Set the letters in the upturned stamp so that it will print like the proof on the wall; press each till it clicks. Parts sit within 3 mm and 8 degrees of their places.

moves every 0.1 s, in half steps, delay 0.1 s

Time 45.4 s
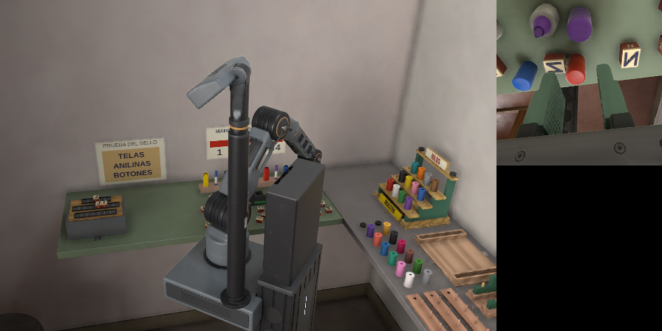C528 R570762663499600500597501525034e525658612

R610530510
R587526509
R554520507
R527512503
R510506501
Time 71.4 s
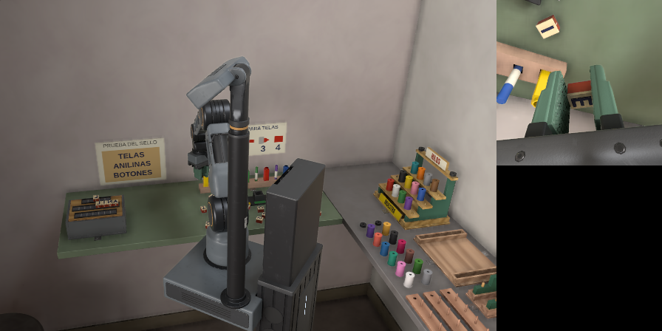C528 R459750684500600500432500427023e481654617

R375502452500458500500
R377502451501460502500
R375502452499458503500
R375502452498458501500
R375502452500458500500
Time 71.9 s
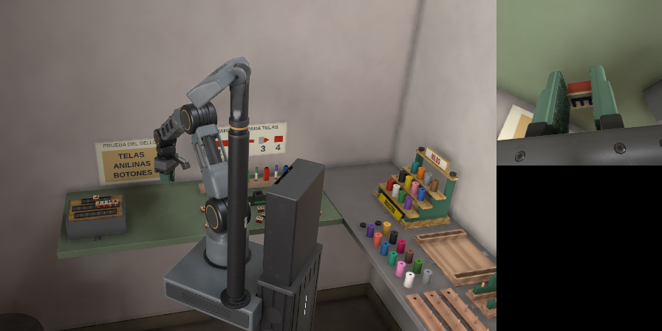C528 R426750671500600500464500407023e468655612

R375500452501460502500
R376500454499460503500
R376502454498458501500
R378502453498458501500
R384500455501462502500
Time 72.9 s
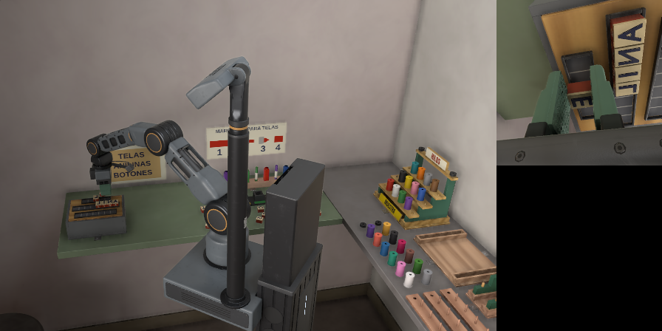C528 R373750651500600500524500403023e440671607

R498500501500500500500
hold
hold
R500508500
R500514500
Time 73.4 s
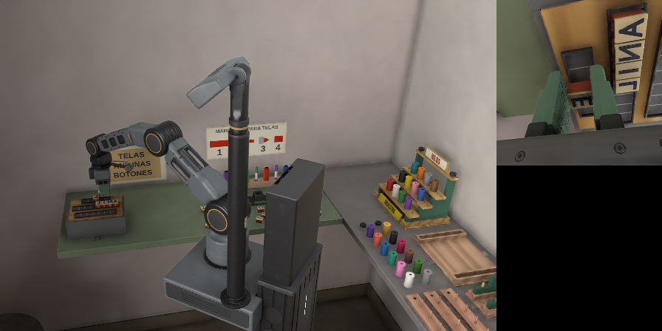C528 R373750651500600500525500403023e439672607

R500518500
R498516501
R498518501
R500518500
R500522500
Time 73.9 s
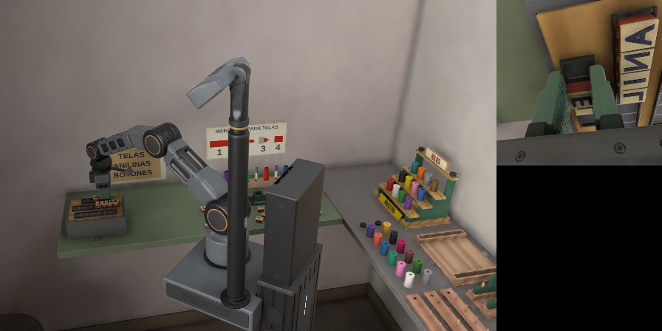C528 R372754651500600500525500403023e438674608

R500526500
R500530500
R500538500
R501540502
R501538502
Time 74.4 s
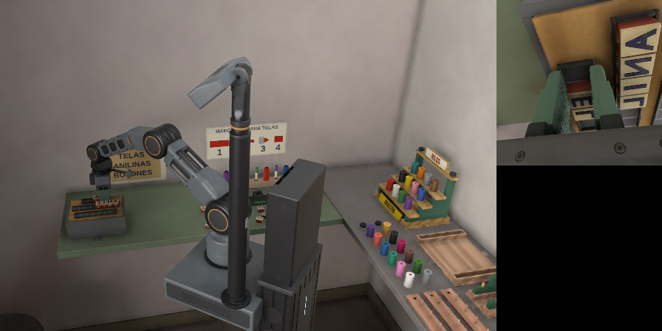C528 R372755651499600500525500403023e438675608

R501518502
R501500502
R500494500
hold
hold
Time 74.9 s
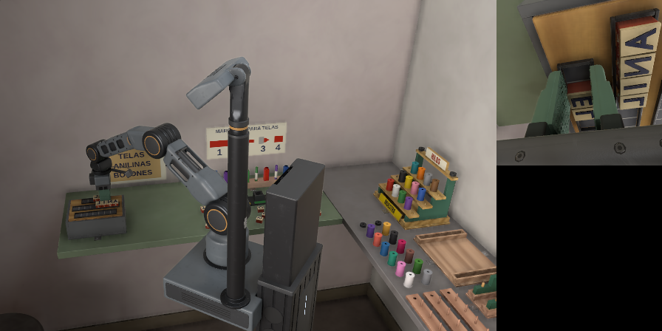C528 R372755651500600500525500403023e438674608

hold
R501500502500500500510
R501504502
hold
R500502500
hold
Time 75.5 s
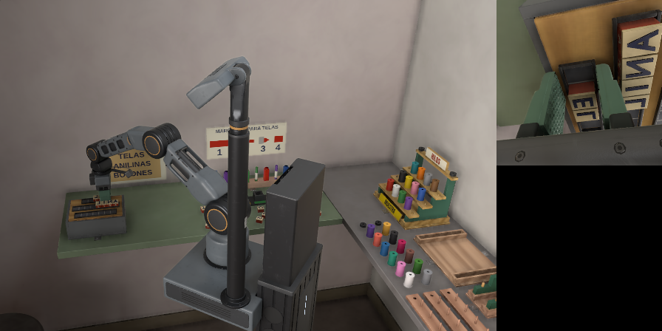C528 R373756651500600500525500403033e438674608

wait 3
R500490500
R500478500
R505470502
R513470502
R535480506500498500500
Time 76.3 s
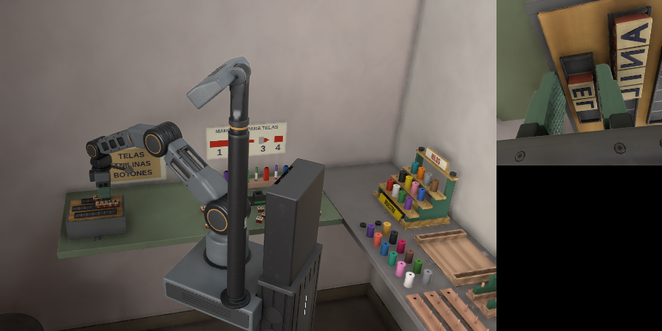C528 R373751651500600500525500403033e439673607

R559492508
R585500513500496500500
R602504515500496500500
R615510514500494500500
R618516515500494500500
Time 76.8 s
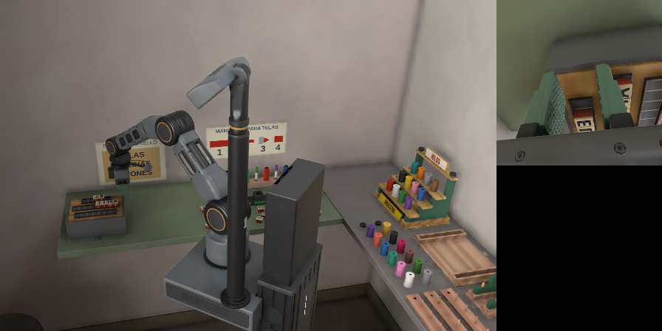C528 R393750654500600500527500404033e449662607

R619522517500494500500
R619528517
R619532517499496498500
R618534515499494498500
R619534517500494500500
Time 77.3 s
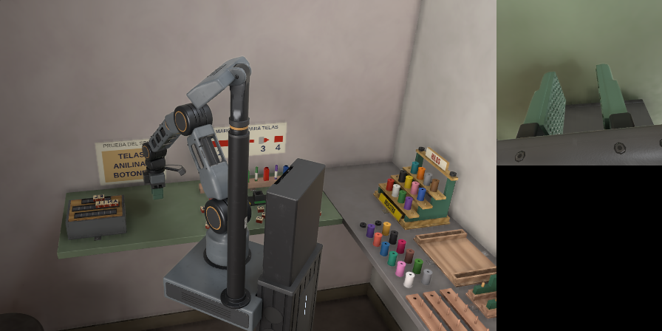C528 R424757658500600500532500405033e464654607

R617534518500494500500
R614534517
R611532514501496497500
R594528512502496499500
R572524511500496500500
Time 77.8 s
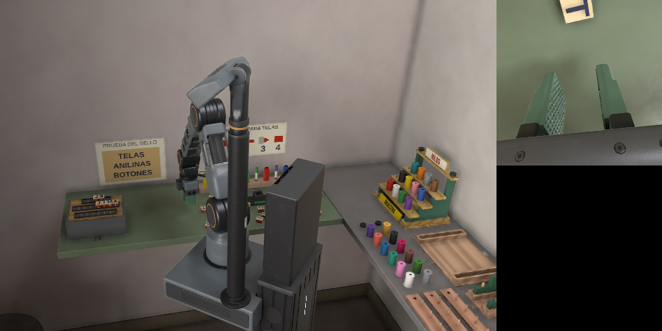C528 R454766662500600500536500407033e475652611

R545518507
R523512505
hold
hold
hold
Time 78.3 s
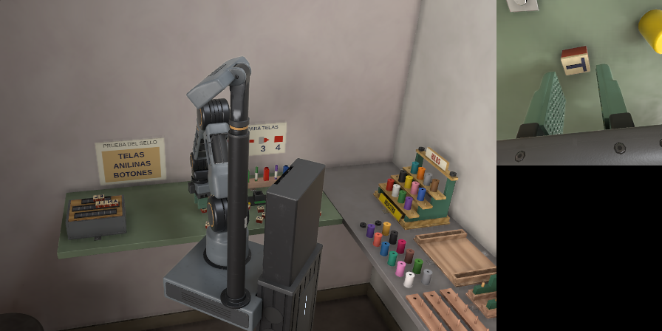C528 R463769663499600500538500407033e479653614

hold
R500510500
R500522500500498500500
R498528501
R498524501500500500467
R500518500
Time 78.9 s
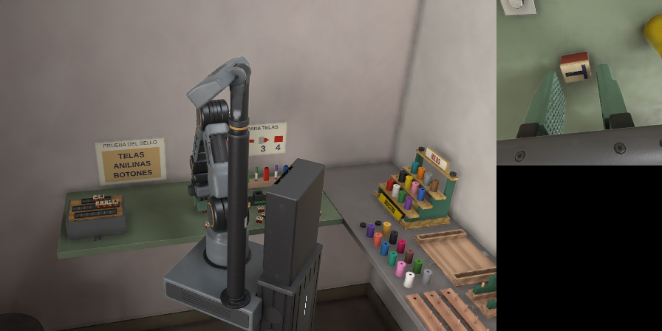C528 R463773663500600500538500408033e478655616

R500510500
hold
hold
hold
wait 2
R496488500500496500500
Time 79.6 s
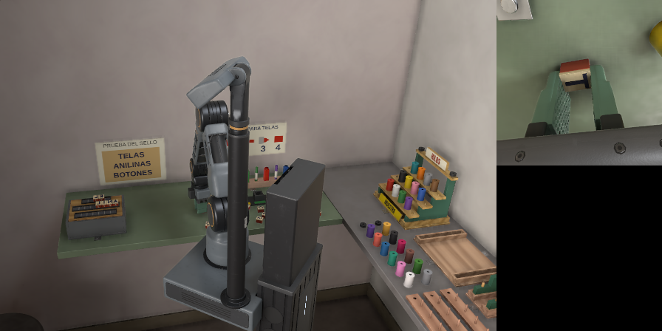C528 R463775663500600500538500408023e478656618

R490472499500488500500
R471450498500470500500
R451434495500452500500
R429424491500430500500
R414422488501414502500
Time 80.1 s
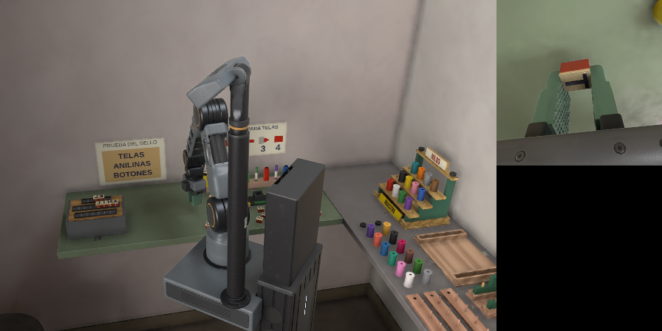C528 R455764662500600500561500421023e477652612

R405432489501404502500
R404446487498402501500
R402468488498400501500
R402486488498400501500
R402498488499400503500
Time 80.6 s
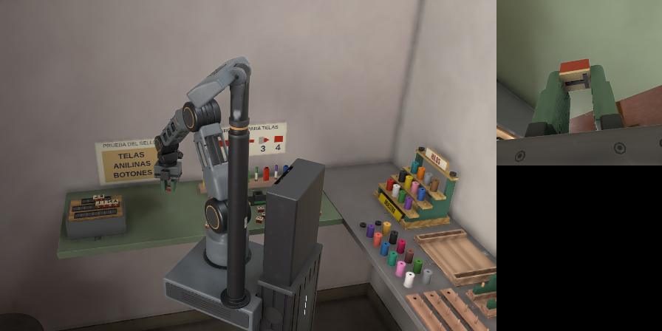C528 R430750659500600500600500497023e471649604

R402500488499400503500
R404500487501400502500
R404500487501400502500
R404500487501402502500
R402500488498402501500
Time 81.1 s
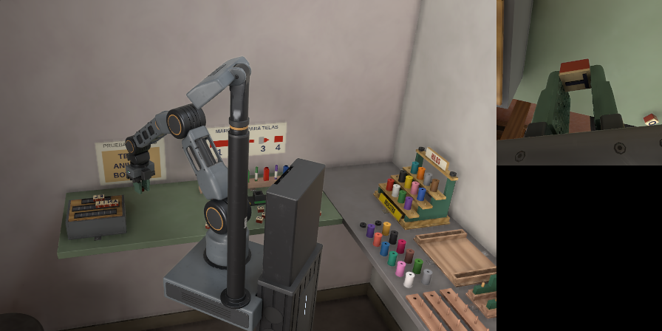C528 R405750656500600500564500577023e458656606

R405502489498402501500
R409502488499406503500
R423500490501420502500
R439500493501438502500
R461500496501460502500
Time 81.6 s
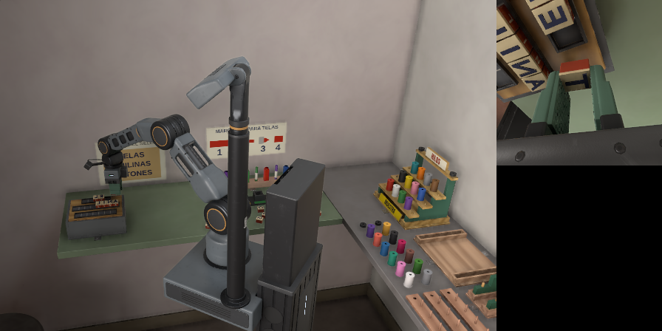C528 R380750653500600500484500599023e444668607

R482500496501480502500
R495500498
R498500501500498500500
hold
hold
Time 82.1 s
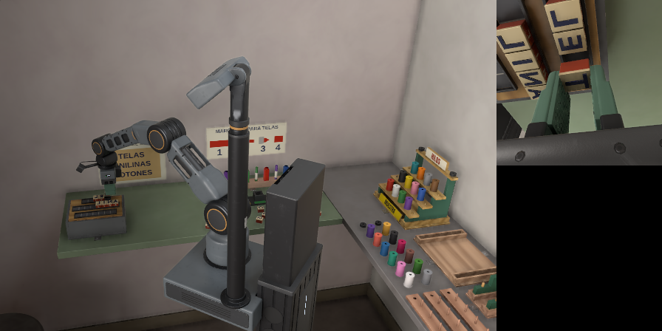C528 R378750652500600500475500597023e442669607

R502504499
R499512498500502500500
R496516497
R495516498
R497516499
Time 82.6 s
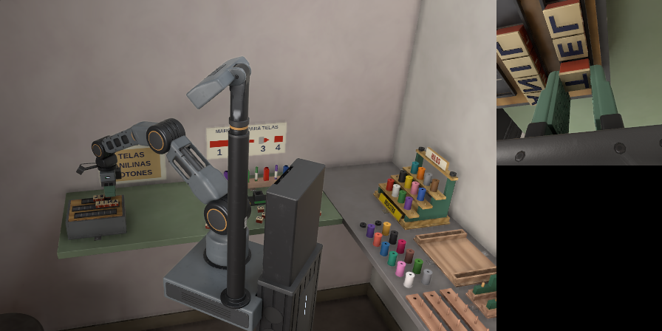C528 R377753652500600500476500597023e441670608

R500518500
R500522500
R501526502
R501530502
R501536502
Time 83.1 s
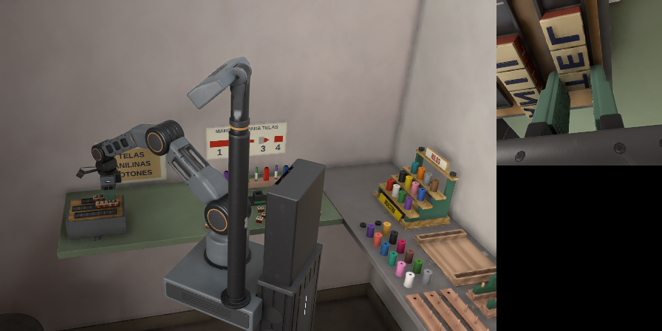C528 R377756652500600502476498597023e440671608

R501538502
R501536502
R501516502
R503498501
R502494499
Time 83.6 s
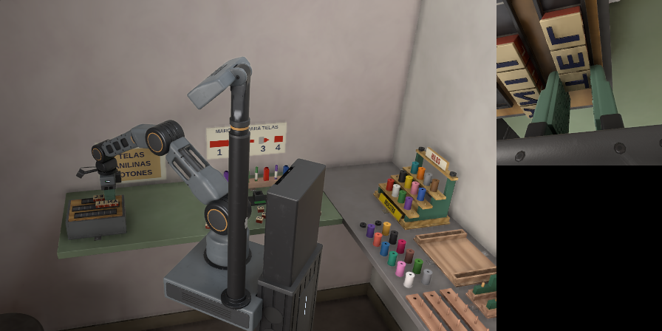C528 R377756652500600501476499597023e440672608

R503492501
hold
R501494502
hold
R501496502498500501510
R503500501
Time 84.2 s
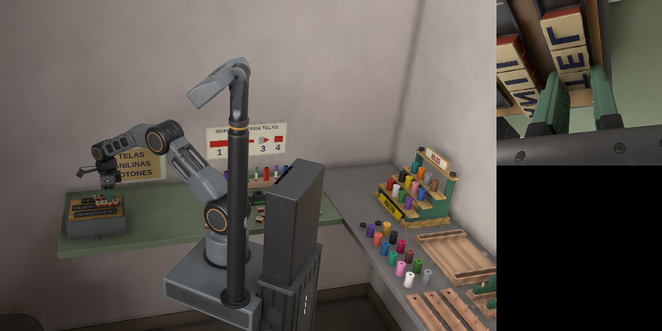C528 R377755652500600500476500597023e441671608

R503502501500500500500
R501502502
hold
R499502498
hold
hold
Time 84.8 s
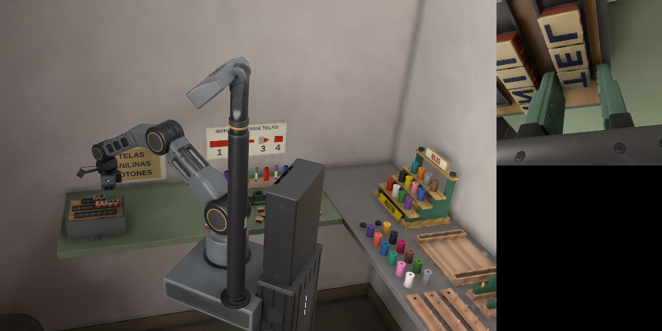C528 R377756652500600500476500597033e441671608

hold
R501490502500500500497
R501478502
R504468500500502500500
R513468499500504500500
R538480499500508500500
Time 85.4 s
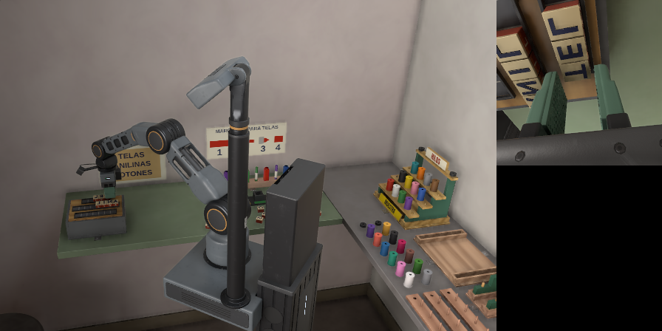C528 R378751652500600500477500597030e443668607

R564492501500514500500
R595498498500520500500
R614498496500526500500
R625498495499528498500
R629498493499528498500
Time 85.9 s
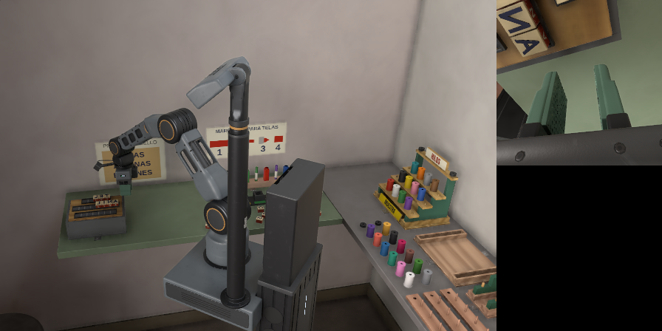C528 R396749652499600500490500600030e453658605

R629500490499528498500
R628500489500530500500
R628500489500530500500
R629500486499528498500
R630500483499528498500
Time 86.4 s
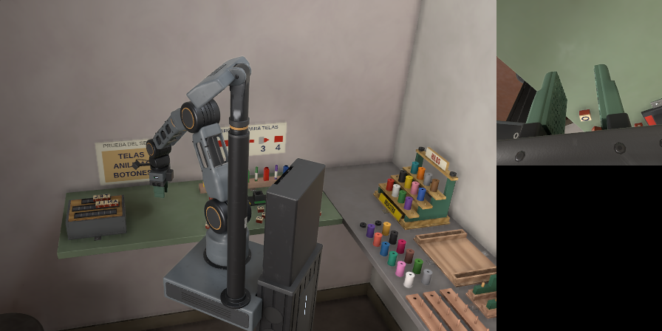C528 R430749649499600500517500599030e472646598

R627504482499530498500
R626514481501530497500
R627524478501528497500
R629534477499528498500
R626544476499528498500
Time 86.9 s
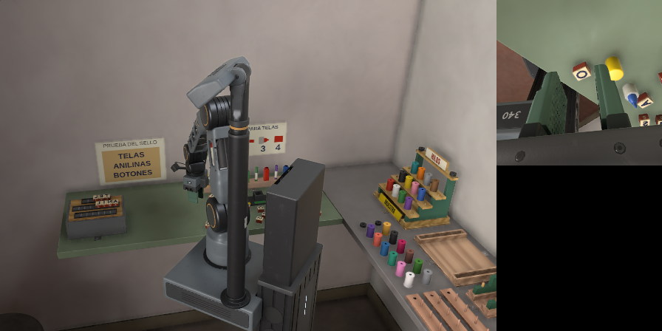C528 R463752644499600500542500591030e486641589

R617550476499528498500
R604550477501524497500
R577546483501518497500
R551542488499512498500
R525532495
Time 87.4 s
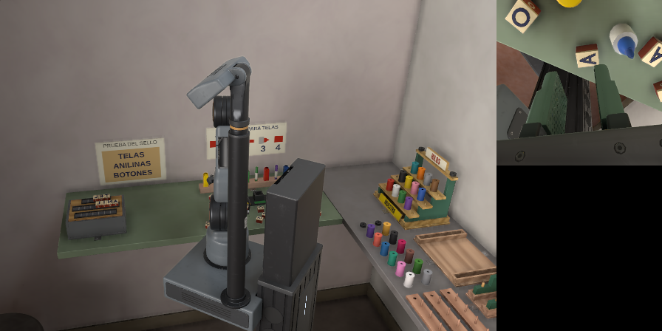C528 R493765637500600500562500579030e493643596

R509522500
R503510501
R501504502
hold
hold
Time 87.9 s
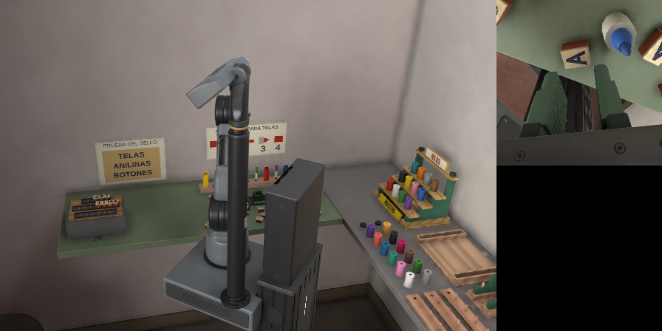C528 R495769637500600500563500578030e494644599

R498512501
R496524502500498500500
R496528502
R500524500500498500470
R502516499
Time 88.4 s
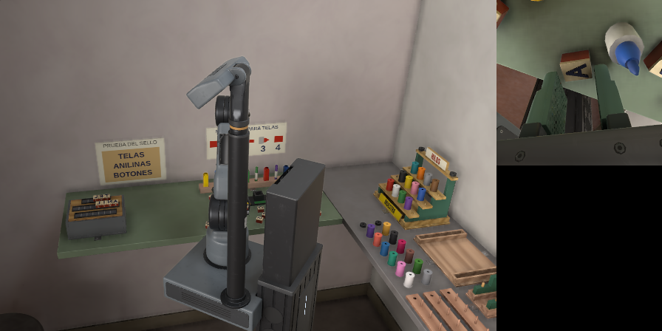C528 R494774637500600499562501579030e494646605

R501510502
hold
hold
hold
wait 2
R500494500
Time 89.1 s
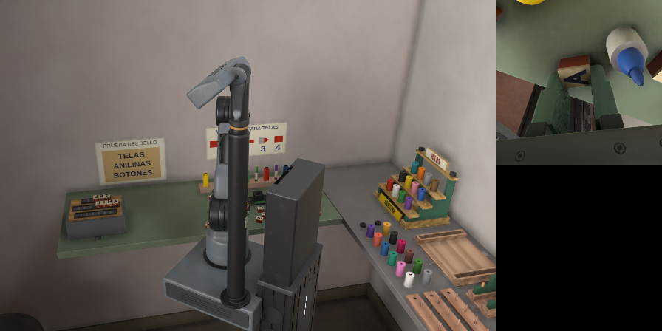C528 R495776637500600499562500579023e494647607

R498484501
R494472501500504500500
R485462502500508500500
R463452507500518500500
R438444511500528500500
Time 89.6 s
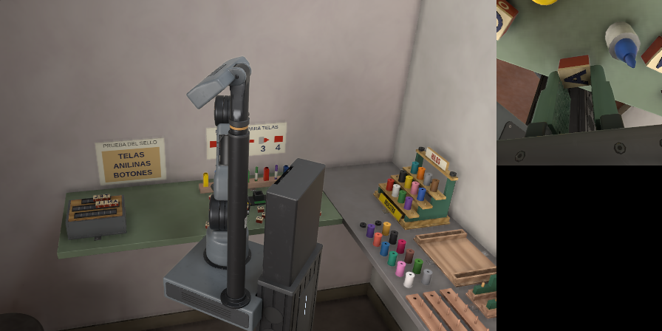C528 R492769638500600500565500576023e493644601

R409442518500542500500
R388442521500552500500
R375444521500556500500
R369450520501558502500
R370460517499560503500
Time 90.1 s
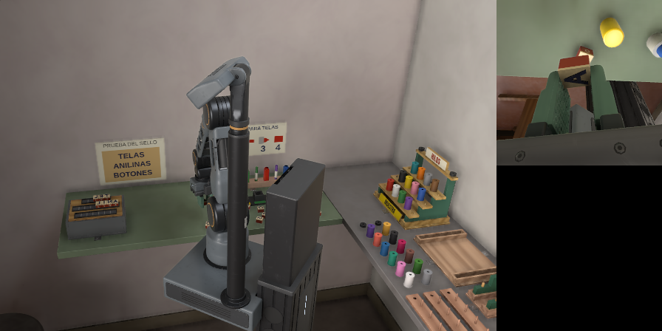C528 R466754642501600500590499543023e487641590

R370470517498560501500
R369484515498560501500
R368496513500560500500
R367502512501562502500
R368502509501562502500
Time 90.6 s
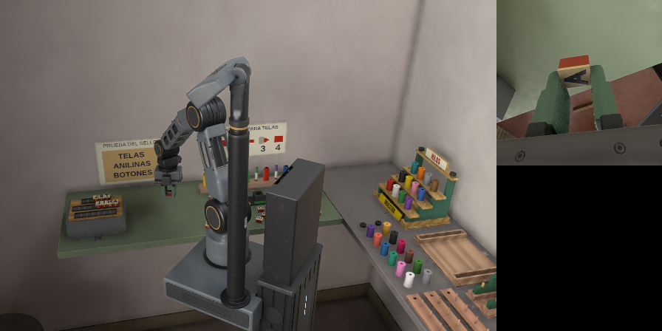C528 R432748646501600500600499490023e475645595

R369502506500560500500
R368502504500560500500
R368504504501560502500
R367504503501560502500
R366504501500560500500
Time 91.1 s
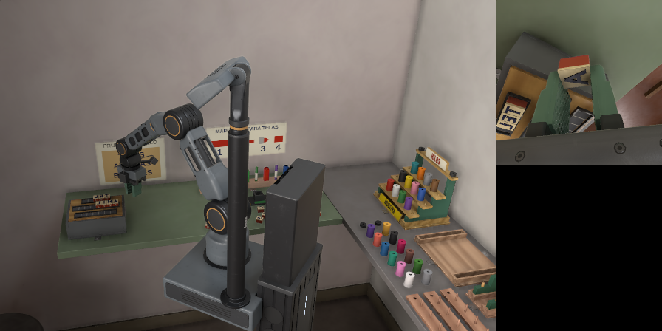C528 R398748648500600500580500440023e457655602

R367504498500560500500
R370504496501560502500
R376504495501556502500
R392504495501548502500
R416504496500538500500
